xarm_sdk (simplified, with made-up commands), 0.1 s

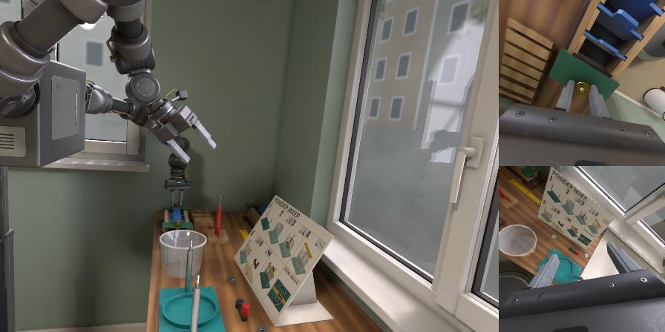R 511 -157 463, 69 16 -70, 65 -58 50, 90. L 442 539 109, 1 0 -100, -93 -37 0, 29. Base. Camera 488 -1034 580, 18 97 -16, 98 -17 10
right.set_servo_cartesian([511.2, -157.0, 462.6, 144.8, -30.4, 67.8])
right.set_gripper_position(695)
left.set_servo_cartesian([442.4, 539.0, 109.1, -179.8, -0.3, -68.5])
left.set_gripper_position(221)
base.move(0.0, 0.0, 0.0)

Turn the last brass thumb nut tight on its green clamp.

right.set_servo_cartesian([511.1, -157.2, 462.8, 144.8, -30.4, 67.8])
left.set_servo_cartesian([442.5, 539.1, 109.9, -179.8, -0.3, -68.0])
left.set_gripper_position(299)
base.move(-0.1, 0.0, 0.0)
